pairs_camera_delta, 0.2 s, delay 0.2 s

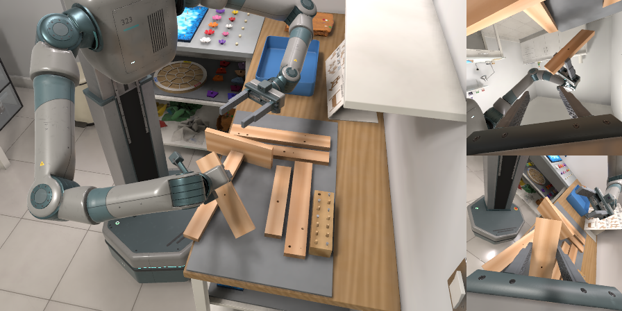R -44 70 1120, 21 -2 98, 86 -48 -20, 60. L 2 -117 1188, -68 52 -51, 73 48 -49, 78. Base. Camera 1818, -1 -71 -71

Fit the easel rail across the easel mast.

R: position x=+2 y=-91 z=+4 rotation rx=+26.8 ry=+10.8 rz=+16.6 grip=-10 | L: position x=+0 y=-1 z=+0 rotation rx=-0.1 ry=+0.2 rz=+0.0 | base forward=+0 left=+0 turn_left=+0.0
